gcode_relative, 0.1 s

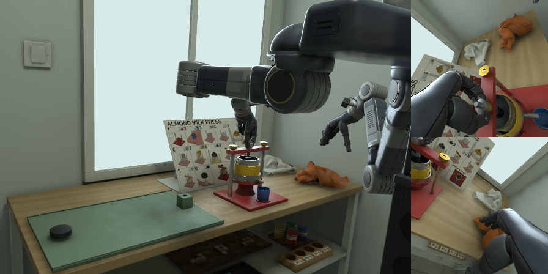R 416 -348 222, 0 0 -100, 100 1 0, 96, tips 15 -12 123, 21 106 124, 4 106 125, -13 107 122, -28 104 102. L 585 -70 208, 0 -1 -100, -58 81 -1, 20, tips 17 -29 124, 23 -65 126, 6 -63 125, -10 -40 60, -21 -39 54. Base. Camera -409 696 452, 85 -49 -18, -49 -87 6

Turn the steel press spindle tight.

T2 G91 G1 X0.0 Y0.0 Z0.0 A-0.1 B-0.1 C-3.4 S4.9
T2 M100 (thumb) 0.0 -3.0 -1.0
T2 M100 (index) 0.3 1.6 -0.9
T2 M100 (middle) 0.2 1.5 -0.3
